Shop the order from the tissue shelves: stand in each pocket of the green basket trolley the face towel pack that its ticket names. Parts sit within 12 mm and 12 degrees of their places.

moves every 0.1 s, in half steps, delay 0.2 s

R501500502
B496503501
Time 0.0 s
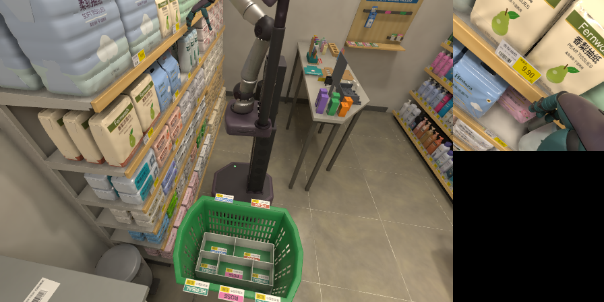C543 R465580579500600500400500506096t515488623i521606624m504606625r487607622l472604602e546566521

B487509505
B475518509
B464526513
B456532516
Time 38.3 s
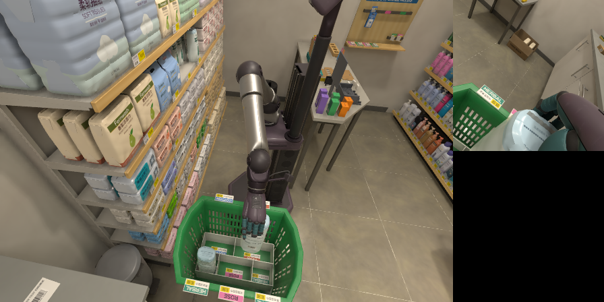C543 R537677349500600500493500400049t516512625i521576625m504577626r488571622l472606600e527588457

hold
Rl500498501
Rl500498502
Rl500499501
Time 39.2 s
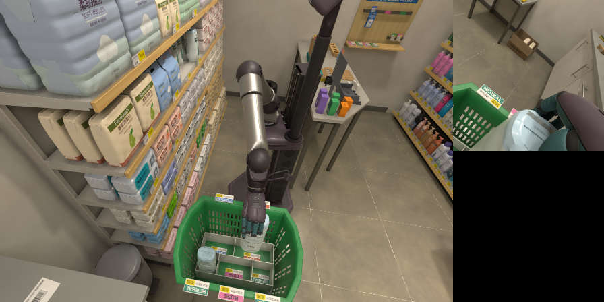C543 R536677349500600500493500400049t516512625i521576625m504577626r488571622l472605602e527588457

R504498502l500499500 B475511499
B463517499
Rl500499501 B458520499
Rl500499501 B462518499
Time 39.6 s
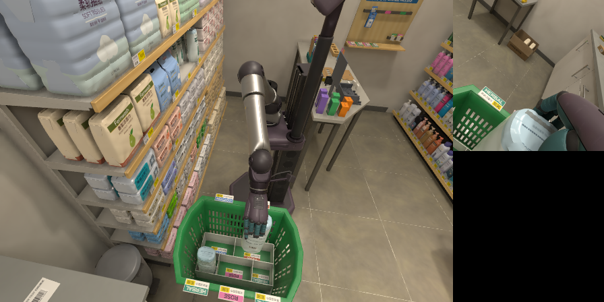C543 R542677347501600500493500400049t516512625i521576625m504577626r488571622l472602604e537588453

B474512499
R493496507500500500500l500499500
Rl500499500
Rl500499501
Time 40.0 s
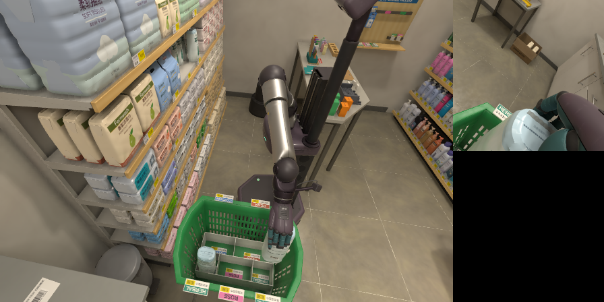C543 R558677340500600500493500400049t516512625i521576625m504577626r488571622l472599605e548588449

Rl500499501
R506498498
Rl499500500
Rl500499500
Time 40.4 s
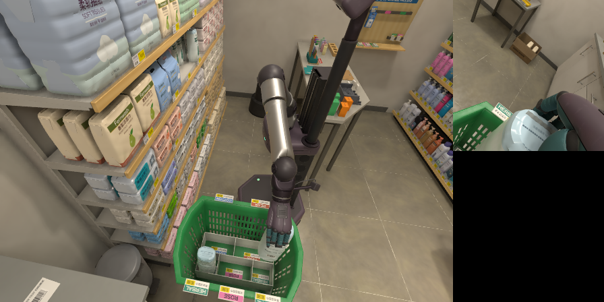C543 R556677341500600500493500400050t516512625i521576625m504577626r488571622l473596607e548588449

hold
Rl500499501
Rl499499500
hold
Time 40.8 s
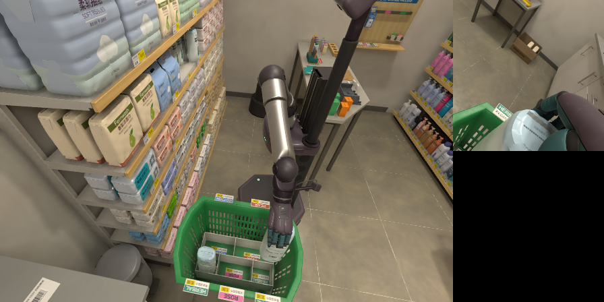C543 R556677341500600500493500400050t516512625i521576625m504577626r488571622l473592608e548588449

Rl500498501
Rl500497501
Rl500498501
hold
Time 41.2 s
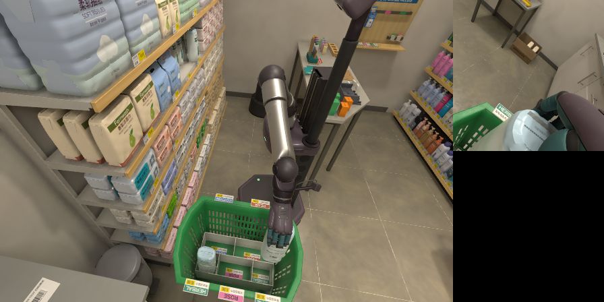C543 R556677341500600500493500400050t516512625i521576625m504577626r488571622l472590609e548588449

R501508502l500501500
R501532502l500502499
R504564502
R504594502
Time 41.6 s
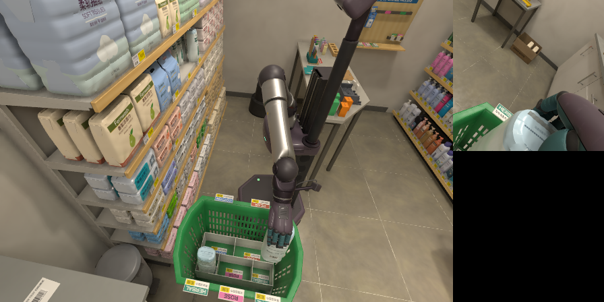C543 R556677340500600500493500400050t516512625i521576625m504577626r488571622l472589609e548588449

R506618501
R506630501
R506634501
R504632502
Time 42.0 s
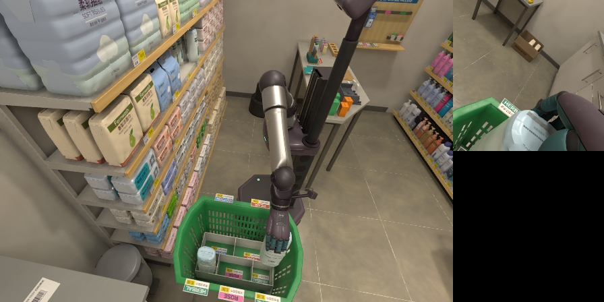C543 R557690340500600500493500400050t516512625i521576625m504577626r488571622l473587610e548592444

R504630502
R502628503
R502628503
R501626502
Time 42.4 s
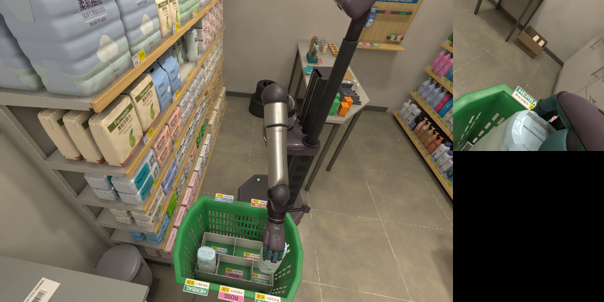C543 R557711340500600500493500400050t516512625i521576625m504577626r488571622l473587610e552601434

R501622502
R501612502
R501604504
R502596503
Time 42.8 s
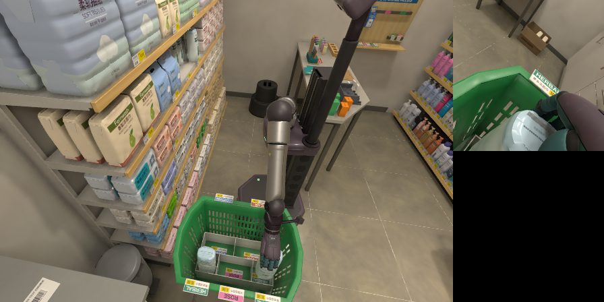C543 R557732340500600500493500400050t516512625i521576625m504577626r488571622l473587610e557612425

R501592502
R501590502
R501586502
R501576502
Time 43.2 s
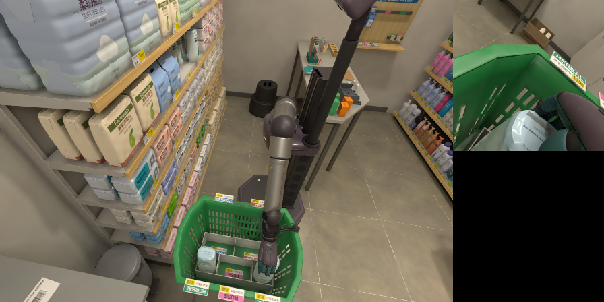C543 R557748340500600500493500400050t516512625i521576625m504577626r488571622l473587610e561624419

R499562503t499503500i500499500m500501500r500501500
R499538503t499496500i500507501m500508500r500510501l499507498
R501520502t499488500i500517500m500517500r500518501l499510496
Rt499486499i500518499m500518499r500518501l499510496
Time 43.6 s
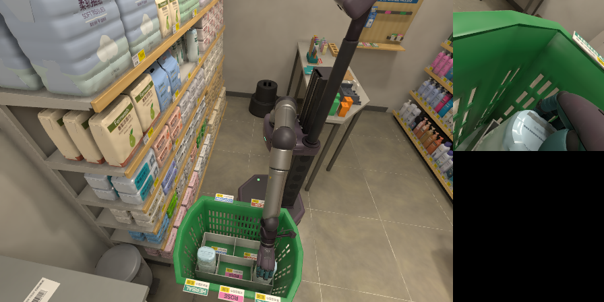C543 R557761340500600500493500400050t516512625i521577626m504577626r488572622l473587610e563635416

Rt500489499i500513499r500516499
Rl500504498
Rt500498500i500501500m500501500
hold
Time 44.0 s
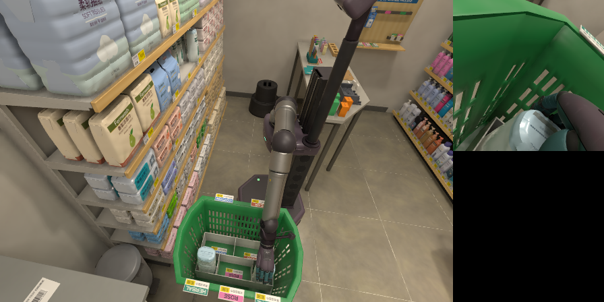C543 R557764340500600500493500400083t515498624i521596625m504596625r488593623l472596607e563638415

hold
hold
R501472502i500501500m500501500r500501500
R501446502t500499500i500502500m500502500r500502500l499504498
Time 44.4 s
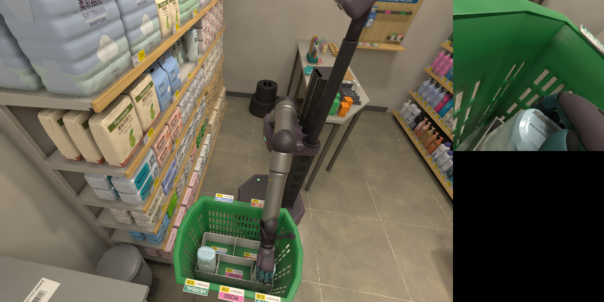C543 R557764340500600500493500400086t515496624i521597625m504597625r488598622l473595607e563638415

R501416502
R501400504500502500500t500497500i500502500m500502500r500502500l499505498
R500386507498504501500l499505498
R498378511498508501500t500496500i500503500m500504500r500504500l499506497
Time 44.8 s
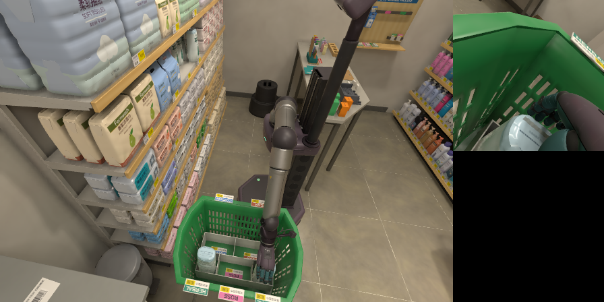C543 R557758340500600500493500400089t515495624i521599625m504599625r488599622l473595607e563632416

R495368518497516499500
R493362526497524499500t501497499i500504499m500505500r500505500l500504498
R489358534496528501500
R484356541496532501500t500496499i500504499m500504500r500504499l500505497
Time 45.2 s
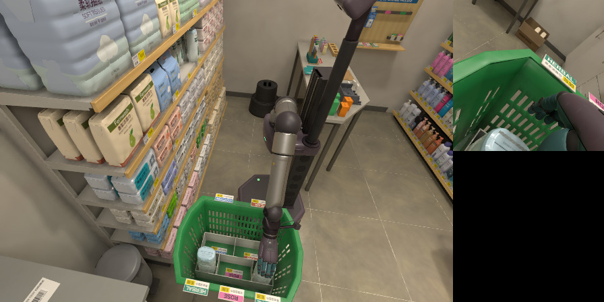C543 R557739341500600499489499401096t515491624i521603625m504602625r487603622l472600604e564616421

R477356546496530501500m500503499l500503498
R472358552497530502500m500503499r500503499l500503498
R466362558498526501500t500498499i500503498m500502499r500502499l499504497
R462366563498524501500t500497498i500505497m500503498r500503498l500504497e499410594
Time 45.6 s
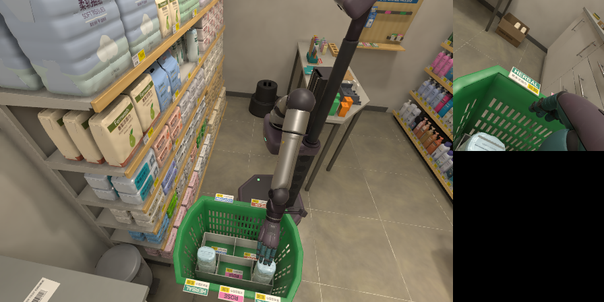C543 R554714347499600496471496404096t515487623i521606624m504608625r487608621l472605602e575594433

R454372568500520500500m500502499e478416601
R447376573500516500500t500497499i500507497m500502499r500502499l499504497
R442382576500512500500t500498499
R440386580502510499500i500507497m500502499r500501499l499506496
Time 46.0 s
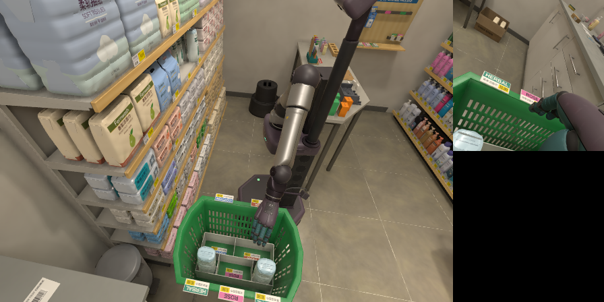C543 R548696356498600495460495408096t515484621i521606624m504610623r487611619l473605601e576583445

R438390584503508501500i500505497l499504497
R434392586503508501500t500498499r500502499l500504497
R431396588500508500500i500503498l500501499
R429400592500508500500t500498499i500506497m500501499l500501499
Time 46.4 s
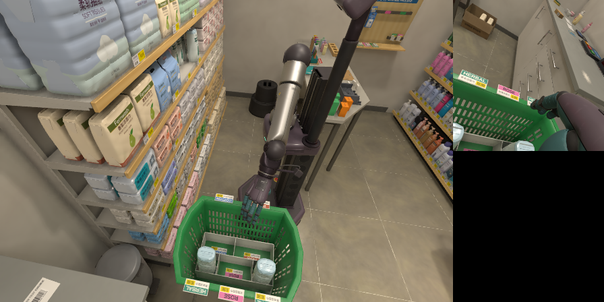C543 R537675369498600496454495411096t515483620i521611622m504612622r487612618l472610598e568570467

R424406595498510501500
R420412598498510501500t500499499i501506496m500502499r500501499l500501499
R420420600497510502500
R416424602497510502500t500499499i500501498r500502499l500501499
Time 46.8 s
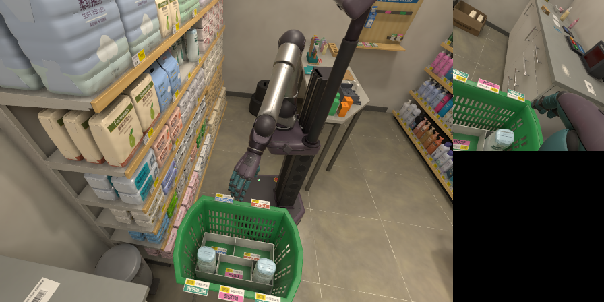C543 R527662382498600495450495413096t515481619i521612621m504613621r487613618l472611597e567566481

R413432605495512503500t500499499i500501498
R411436606496512505500t500498499i500505496m500501499r500502499l500501499
R411442609494512506500l500501500
R411446613494514506500i500508496m500502499
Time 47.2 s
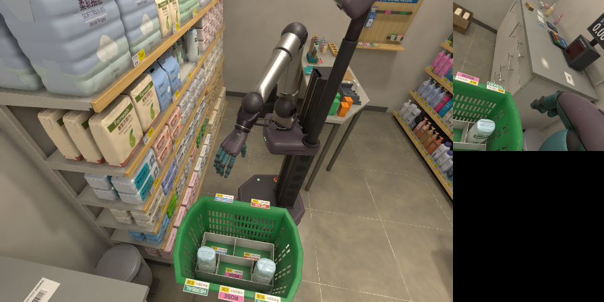C543 R514650397496600493445493417096t515480618i521611622m504615621r487615617l472612596e572563493

R415450618492516505500t500499500i500506496l500501500
R421454624492516505500i500502498m500502499r500501499l500501499
R428458628491518508500t500499499i500500498m500501499
R435462634492518510500t500499499i500502497m500501499r500502499l500502498
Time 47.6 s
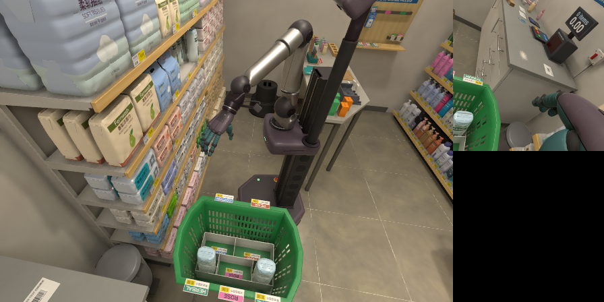C543 R500641414493599491439488421096t515478618i521617619m504616620r487617616l472613596e579563499

R439468638490520511500t499499499
R447472642490522511500t500498499m500501499r500501499l500503497
R455476647490524511500
R462478647489524512500t501498499i500501499m500501499r501501499
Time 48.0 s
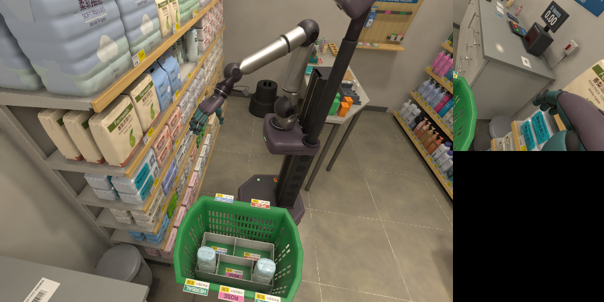C543 R487634437486598486432480430096t515477617i521617617m504618619r487618615l472612596e588563501

R469482650489526512500t500499499m500501499
R472484650490528514500t500498499i500502499m500502499r500502499
R477486651490530514500t500499499
R477486651491530515500t500498499i500502499m500502499r500502499l499504497
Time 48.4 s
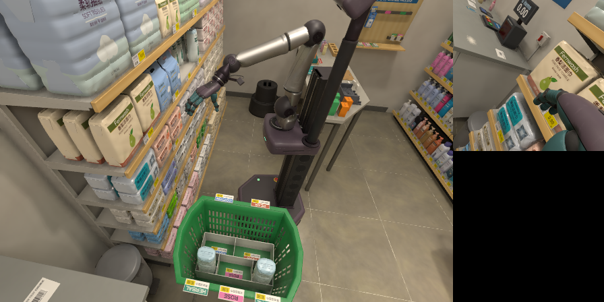C543 R481631457479596483425473439096t515475616i521618616m504619618r488619614l473613596e593563501

R479486650492532517500t500499499m500501499r500501499
R479482650492536517500t500498499i500501499m500501499r500501499l499504496
R480482649492538520500r500501499l499503497
R480480649492540520500t500498499i500501499m500501499r500502499l499503497
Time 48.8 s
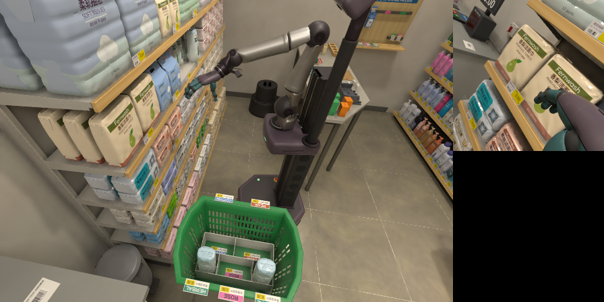C543 R476629480469593482419464454096t515473615i521620615m504621616r487621613l472615594e597564501

R482480648493544522500m500501499r500501499
R484480647495546522500t500498499i500502499m500502499r500501499l499504496
R486478643496546524500r500501499
R487478637498546523500t500499499i500502499m500502499r500502499
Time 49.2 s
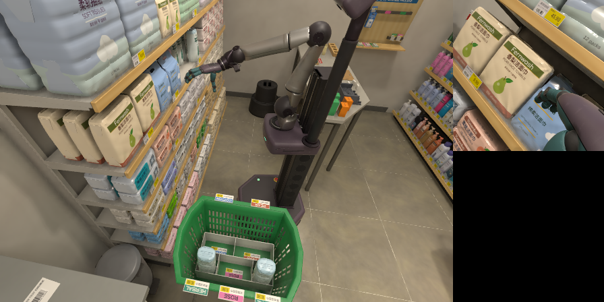C543 R472625506454587486416452476096t515471614i521621614m504622615r487623611l472617593e598564500

R482476634498548523500t500499499i500501499
R473476627500546522500i500501499m500501499r500501499
R454474612501540521500l500502498
R432476590502530518500
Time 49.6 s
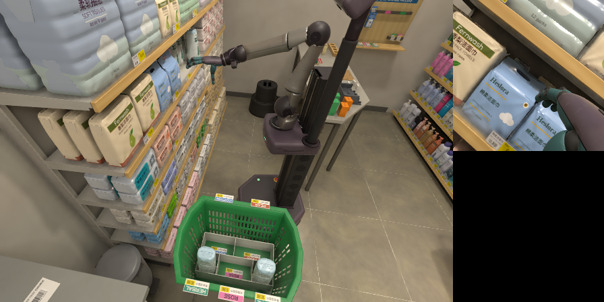C543 R469622526442582496419442495096t515470613i521623613m504624614r487624610l471619591e596564499

R425480561502520513500
R431484538
R453490519
hold
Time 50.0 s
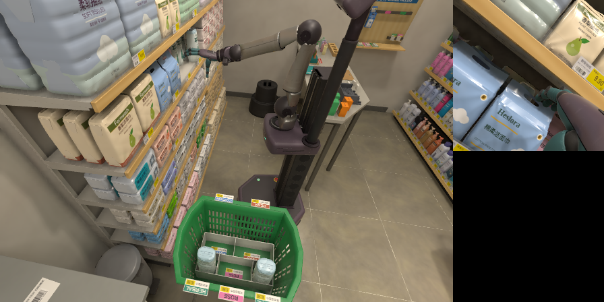C543 R460618541435576508425434510096t515470612i521624613m504624614r487625610l471620589e586563500

hold
hold
hold
hold
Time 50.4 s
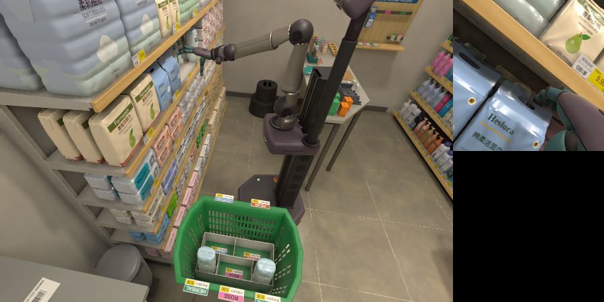C543 R454617544434574509426433511096t515470612i521624613m504624614r487625610l471620589e580563500

R503498501
R497498502
R472500504502500506500
R439504509502500511500
R408504513502500511500
R393504515
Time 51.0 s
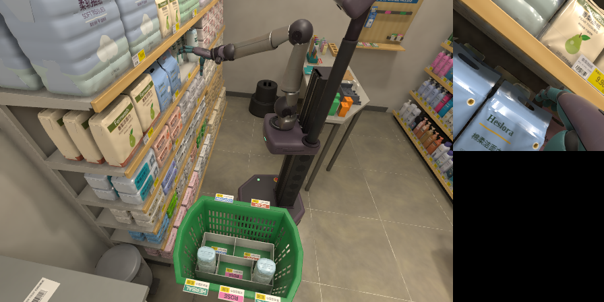C543 R453617544433574510427433511096t515470612i521624613m504624614r487625610l471620589e578563500

R400500515
R418500513
R448498508
hold
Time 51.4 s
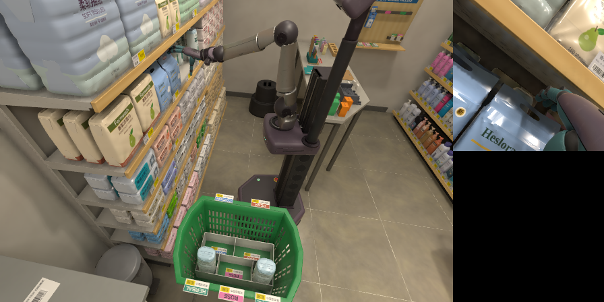C543 R437617546430571510430430510096t515470612i521624613m504624614r487625610l471620589e563565501

R491498501
hold
hold
hold
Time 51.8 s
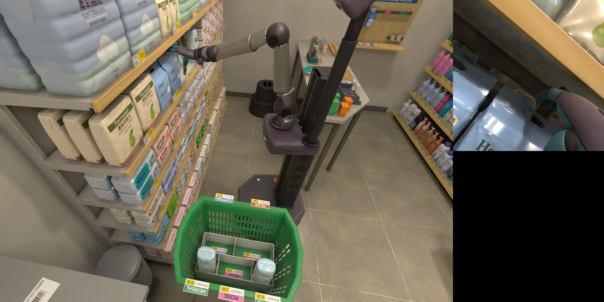C543 R431617547430571510430429510096t515470612i521624613m504624614r487625610l471620589e557566502

hold
hold
R504498499
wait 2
R504498499
hold
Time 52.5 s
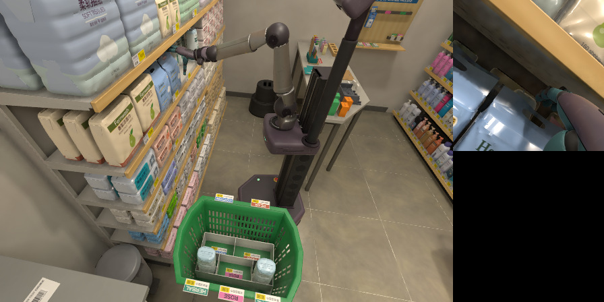C543 R431617547430571510430429510096t515470612i521624613m504624614r487625610l471620589e557566501

hold
R483500504497500492500t500502501i500498501m500499500r500497502l501498502
R466502506496500483500t500506504i500495503m500497501r500493505l501494505
R458510509495500474500t500505503i500494504m500495504r500495504l501495505
R465518509496500469500t500505503m500490507r500496503l500496503
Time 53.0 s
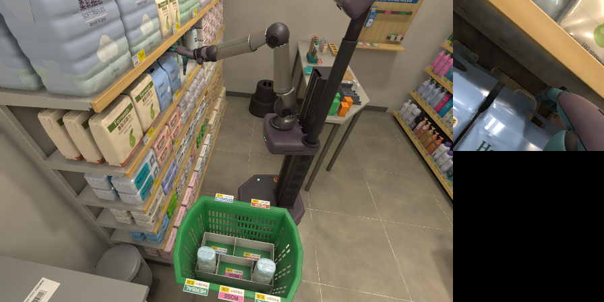C543 R430617547431572510429431511096t515471613i521623613m504624614r487623611l471619590e557566502

R477526508497500466500t500507504i500496503m500496504r500495503l500496503
R487532506497502466500t500508504i500491506m500495503r500495503l500496504
R496536505496502469500t500507504i500496503m500495503r500496503l500495504
R504536502497502473500t500506504i500494504m500489506r500491505l500494504
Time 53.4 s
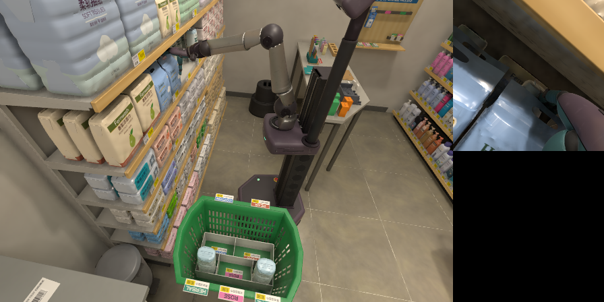C543 R424621548444583507418444511096t515479618i521616618m504616620r487616616l472613596e551568504

R522530500t500506503i500494503m500495503r500496503l500495504
R537520498t500506502i500493503m500495502r500491503l500495504
R549512494t500506502i500494503m500495501r500495501
R551506493t500503501l500496503
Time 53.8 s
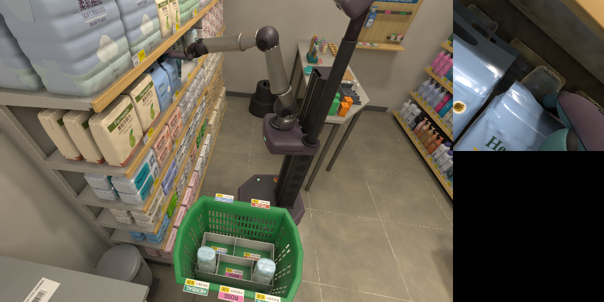C543 R425627548456589507411455513096t515487623i521609623m504608624r487609620l472607601e547570502

R537506495i500497501m500496500r500497500l500497502
Ri500497501
Rt500501500
Rt500507500i500491501m500494500r500494500l500495503
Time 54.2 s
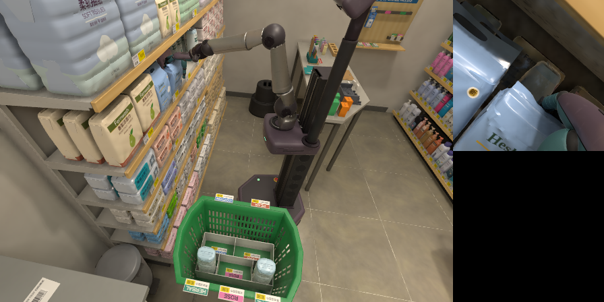C543 R432628547456590507411456513096t515491624i521604624m504602625r488603621l472602604e553568502

Rt500514501i500485501m500487501r500487500l500491504
Rt500513500i500487500m500487500r500487500l500491504
Rt500512500i500489500m500488500r500488500l500493503
Rt500502500i500499500m500499500r500495500l500494502
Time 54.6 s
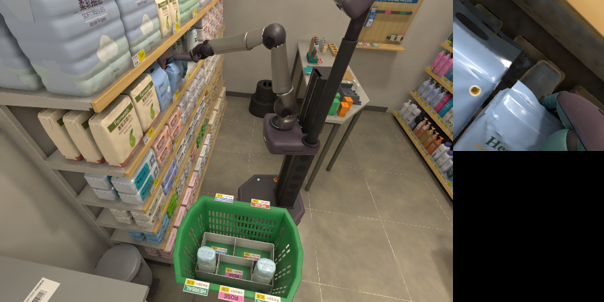C543 R432628547456590507411456513076t515501625i521593626m504592626r488592621l472595607e554567502

Rt500510500i500494500m500497500r500495500l500492501
Rt500519499i500489500m500495499r500496500
Rt501524498i500486500m500493499r500496500
Rt501522497i500487499m500493499r500495500l500497500
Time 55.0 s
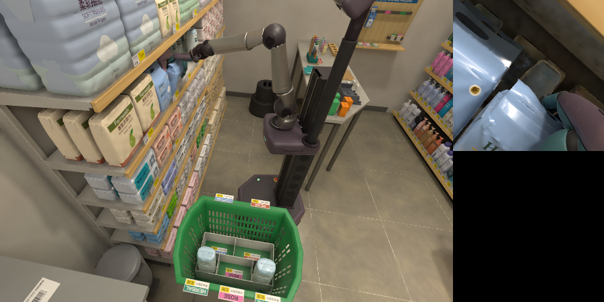C543 R432628547456590507411456513065t516508625i521588625m504587625r487586621l472586609e554567502

R504498499t501521496i500487499m500492499r500493500l500494500
Rt500515498i500490500m500493500r500492500l500493500
Rt500510499i500492500r500492500l500494500
R504498499t499508499i500494500r500493500l500495500
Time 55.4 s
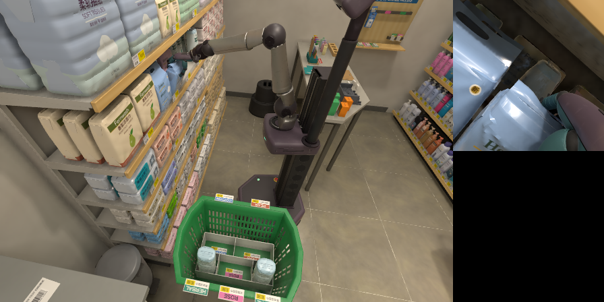C543 R433628547456590507411456513050t516517624i521581625m504581625r487582621l472582609e554568502

Rt499507499i500495500m500497500r500499500
Rt499507499i500496500r500499500
Rt499507500i500497500m500498500
Rt500507500m500498500r501500500
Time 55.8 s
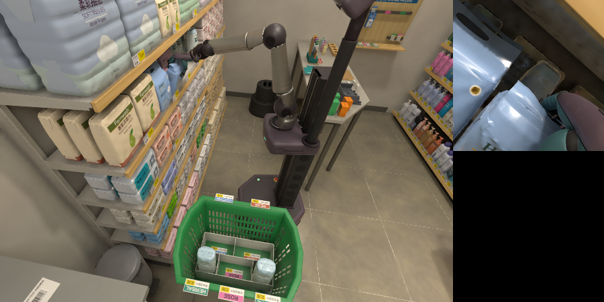C543 R433628547456590507411456513054t516511625i521581626m504580625r487580622l472579609e554567502

Rt500507500
Ri500497500
Rt500509499
Rt500513499i500495499m500497499
Rt500515498i500493499m500496499r500499500
Rt500512499i500494499m500497499
Rt499509500i500496500
Rt499507500i500497500m500498500
hold
Rt500508499i500497500m500499500
Rt500507500l500498500
hold
Ri500497500r500499500
Rt500509500i500496500
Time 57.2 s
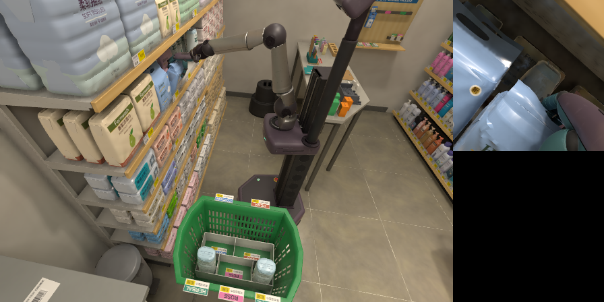C543 R433628547456590507411456513058t516508625i521582625m504580625r488581622l472579609e554567502

Rt500514499i500494500m500497500
Rt500518498i500492499m501495499
hold
Rt500513499i500494500m500497500
Rt500509499i500496500m500498500
Rt500508500i500497500
Rt500507500i500497500m500498500r500499500
Rt500507500m500499500
Rt500507500i500497500
hold
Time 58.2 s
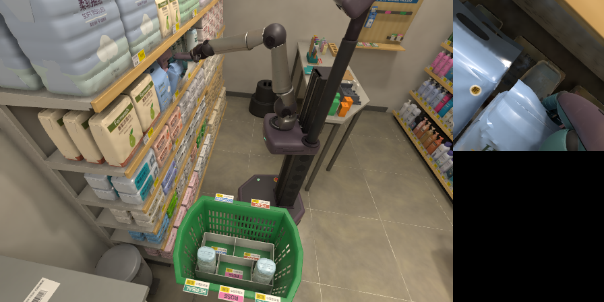C543 R433628547456590507411456513056t516510625i521581626m504579625r487581622l472579609e554567502

hold
Rt500511499i500495500m500497499
Rt500515499i500493500m500496499
hold
Rt500512499i500495500m500498500
Rt500509500
Rt499508500i500497500
Rt499507500
R506498501m500499500
R514484500t500511499i500495500m500498500
R525464498t500514498i500493499m500497499
R536442496t500515498m500496499
R544424495t500512499i500495499m500497499
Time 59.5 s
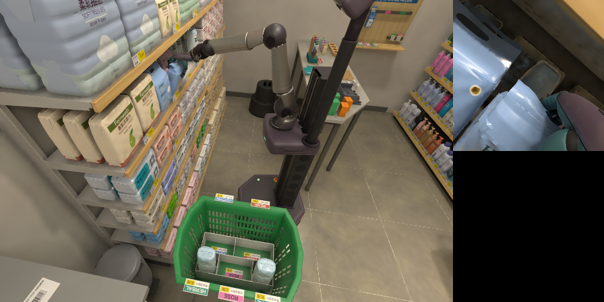C543 R434627547456590507411456513056t516510625i521582626m504580626r487581622l472579609e556567502

R555418493499500498500t500509499m500498500
R564420492t499508500i500497500
R580434491498502494500t499507500i500497500m500499500
R597450487499502491500
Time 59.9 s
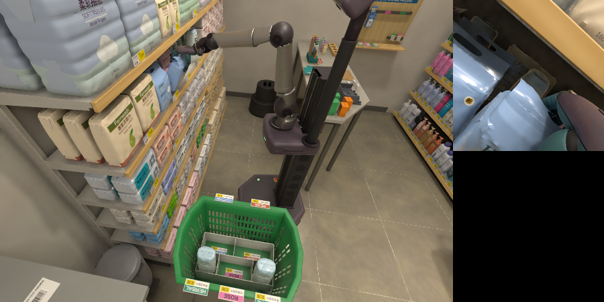C543 R440616546456590506411456513055t516510625i521581625m504579625r487581622l472579609e565564500

R609466484498500489500t499508500i500497500
R616480479498500489500t499511499i500496500m500498500
R605500460497498485500t500514499i500494500m500497500
R586516434498496482500t500517498i500493499r500499500l501498500
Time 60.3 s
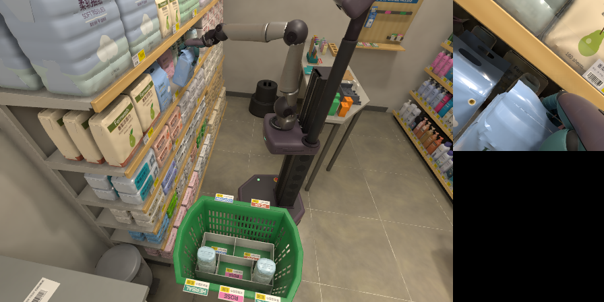C543 R453609544459591506410459513058t516508625i521582625m504580625r487581622l472578609e577563499

R557534405499492479500t499514499i500494500
R532544384499490477500t499511499i500496500
R514552371499488477500t499509500i500497500m500499500
R506556367500488478500t499508500i500497500
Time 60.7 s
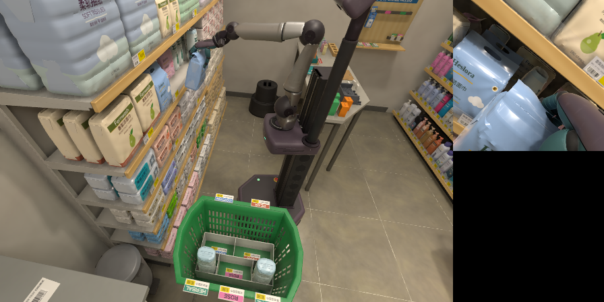C543 R468612532469595504406468512054t516510624i521581625m504579626r487581622l472578609e594563501

R505560365500486481500t499508500
R505560365501486483500t499508500i500497500
R505562365499484484500
R505564365500484486500t499510499
